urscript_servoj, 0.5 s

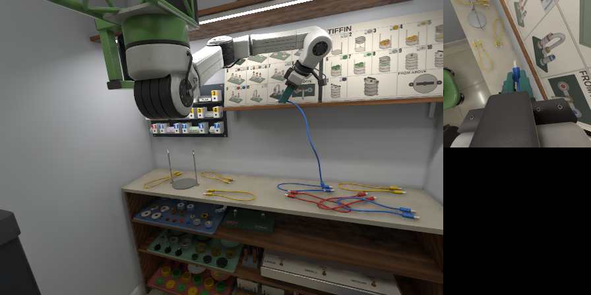R joints -1 113 92 82 -81 -115 -152, 801 -249 438, 41 49 -77, 91 -26 31, 14. Torso joints 463. Base. Camera -95 -295 476, 90 34 -26, 34 -94 -7
servoj([-0.0226, 1.9683, 1.6132, 1.4258, -1.4081, -2.0069, -2.6591])
rq_move(218)
set_torso([0.463])
set_base([0.000, 0.000, 0.0000])

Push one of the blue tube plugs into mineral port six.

servoj([-0.0230, 1.9675, 1.6129, 1.4254, -1.4056, -2.0070, -2.6591])
rq_move(255)
